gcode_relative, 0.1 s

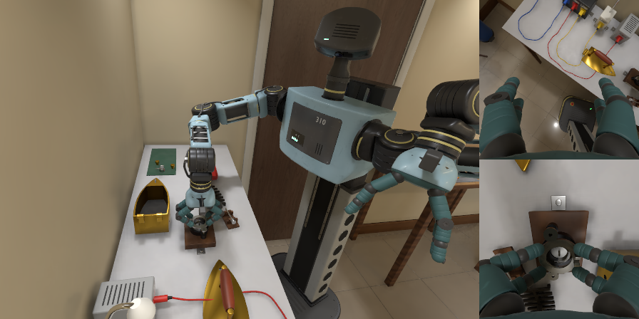R 467 -43 44, 0 0 -100, 94 -34 0, 35, tips 18 -26 110, 19 25 111, -19 26 111, -19 -26 111. L 316 376 317, 42 8 -90, 27 -96 4, 112, tips 19 66 131, 19 -66 131, -19 -66 131, -19 66 131. Base. Camera 720 496 583, -51 -73 -46, -84 53 10

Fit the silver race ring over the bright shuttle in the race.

T1 G91 G1 X-0.4 Y0.1 Z-2.4 A0.0 B0.0 C0.0 S20.2
